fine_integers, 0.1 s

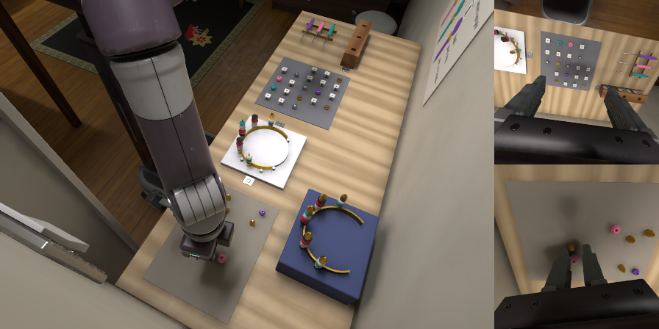R 388 -432 829, -1 1 -100, -21 98 1, 22. L 345 135 1062, 0 0 -100, 0 100 0, 94. Base. Camera 518 -566 1398, -22 49 -84, 90 44 3
38780,-43213,82888,3320,-31178,-187,2203,34513,13524,106184,-11,-31395,61,9400,0,0,0

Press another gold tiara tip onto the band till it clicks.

38859,-44023,82631,3197,-31212,-19,2203,34513,13550,106175,-13,-31389,56,9400,0,-22,5
